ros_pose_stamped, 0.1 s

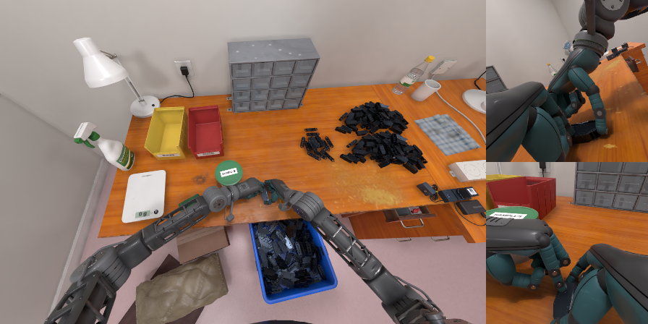R 407 -134 765, 0 51 -86, 100 -6 -3, 39, tips 14 9 124, 15 80 125, 6 45 62, -10 43 56. L 415 -116 774, 4 -50 -87, -37 80 -48, 0, tips 21 -44 80, 17 -54 126, 6 -43 74, -10 -40 66. Base. Head -9 63. Camera 223 -9 1474, 45 -7 -89, -15 -99 0
right_pose: {position: {x: 0.4074, y: -0.1344, z: 0.7654}, orientation: {x: -0.704, y: -0.660, z: -0.179, w: 0.191}}
right_gripper: {position: 0.0387}
right_thumb: {thumb_x: 0.0141, thumb_y: 0.0086, thumb_z: 0.1241}
right_index: {index_x: 0.0148, index_y: 0.0798, index_z: 0.1252}
right_middle: {middle_x: 0.0064, middle_y: 0.0448, middle_z: 0.0624}
right_ring: {ring_x: -0.0100, ring_y: 0.0425, ring_z: 0.0560}
left_pose: {position: {x: 0.4153, y: -0.1156, z: 0.7742}, orientation: {x: 0.186, y: -0.948, z: 0.257, w: 0.032}}
left_gripper: {position: 0.0000}
left_thumb: {thumb_x: 0.0209, thumb_y: -0.0442, thumb_z: 0.0803}
left_index: {index_x: 0.0169, index_y: -0.0538, index_z: 0.1263}
left_middle: {middle_x: 0.0062, middle_y: -0.0433, middle_z: 0.0744}
left_ring: {ring_x: -0.0102, ring_y: -0.0403, ring_z: 0.0661}
base: {forward: 0.0000, left: 0.0000, turn_left: 0.000}
head: {pan: -0.149, tilt: 1.101}

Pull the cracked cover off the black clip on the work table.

right_pose: {position: {x: 0.4071, y: -0.1364, z: 0.7654}, orientation: {x: -0.704, y: -0.660, z: -0.178, w: 0.192}}
right_gripper: {position: 0.0236}
right_thumb: {thumb_x: 0.0146, thumb_y: 0.0141, thumb_z: 0.1241}
right_index: {index_x: 0.0153, index_y: 0.0753, index_z: 0.1252}
right_middle: {middle_x: 0.0064, middle_y: 0.0449, middle_z: 0.0623}
right_ring: {ring_x: -0.0099, ring_y: 0.0426, ring_z: 0.0560}
left_pose: {position: {x: 0.4114, y: -0.1097, z: 0.7575}, orientation: {x: 0.188, y: -0.950, z: 0.246, w: 0.035}}
left_thumb: {thumb_x: 0.0207, thumb_y: -0.0439, thumb_z: 0.0800}
left_index: {index_x: 0.0179, index_y: -0.0453, index_z: 0.1233}
left_middle: {middle_x: 0.0058, middle_y: -0.0432, middle_z: 0.0742}
left_ring: {ring_x: -0.0102, ring_y: -0.0404, ring_z: 0.0660}
